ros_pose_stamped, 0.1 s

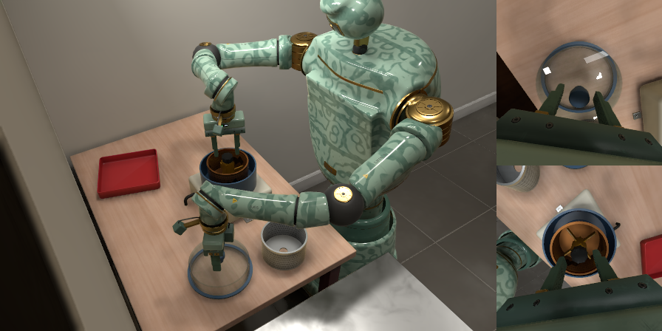R 458 -125 956, -1 0 -100, 91 -42 0, 50. L 621 105 828, 0 -1 -100, -56 -83 1, 56. Base. Camera 877 724 1695, -38 -66 -65, -85 52 -3
right_pose: {position: {x: 0.4579, y: -0.1252, z: 0.9563}, orientation: {x: -0.841, y: -0.541, z: 0.003, w: 0.001}}
right_gripper: {position: 0.0503}
left_pose: {position: {x: 0.6205, y: 0.1045, z: 0.8278}, orientation: {x: 0.955, y: -0.295, z: 0.002, w: 0.004}}
left_gripper: {position: 0.0556}
base: {forward: 0.0000, left: 0.0000, turn_left: 0.000}

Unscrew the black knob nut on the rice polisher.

right_pose: {position: {x: 0.4570, y: -0.1268, z: 0.9367}, orientation: {x: -0.841, y: -0.540, z: 0.003, w: 0.001}}
left_pose: {position: {x: 0.6205, y: 0.1045, z: 0.8281}, orientation: {x: 0.956, y: -0.295, z: 0.002, w: 0.004}}
